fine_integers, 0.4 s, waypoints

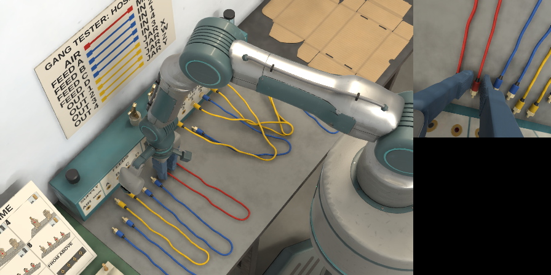R 559 191 12, 0 7 -100, -7 99 7, 19. Camera -46 659 1502, 34 -37 -87, -77 -64 -3
55918,19090,1197,1092,-31361,-1138,1919

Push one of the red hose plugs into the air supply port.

55909,19042,994,1073,-31135,-3032,1519
